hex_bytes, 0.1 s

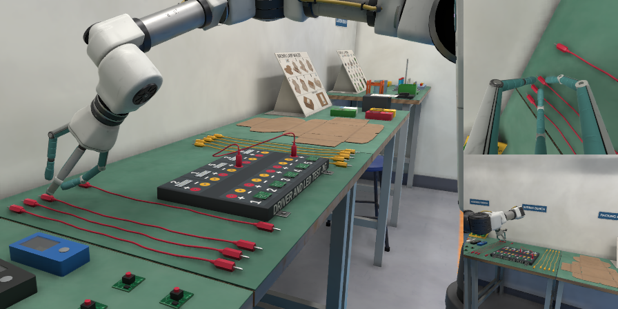R -337 262 797, -61 72 32, 63 70 -34, 24, tips 0 -18 199, 15 9 199, -16 9 199. Base. Camera 1102, 0 25 97, 100 -1 0

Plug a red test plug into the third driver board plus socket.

80780F80A800800800DD3800800800800800800800800800800800800
